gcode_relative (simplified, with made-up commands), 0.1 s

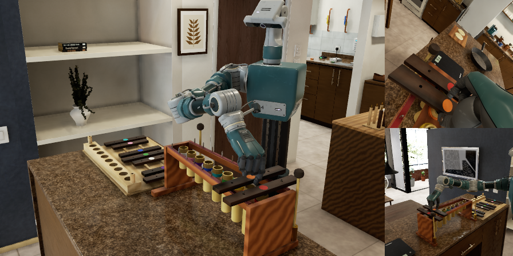R 622 131 207, 0 0 -100, 47 88 1, 15, tips 16 26 124, 16 67 125, 6 45 62, -10 43 56, -22 42 51. Base. Camera 1519 431 663, -83 -45 -32, -48 88 1

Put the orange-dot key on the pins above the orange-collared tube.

G91 G1 X0.4 Y-0.2 Z-2.8 A0.1 B0.2 C0.0 S0.0
M100 (thumb) -1.2 -2.1 0.2
M100 (index) -0.5 2.1 1.0
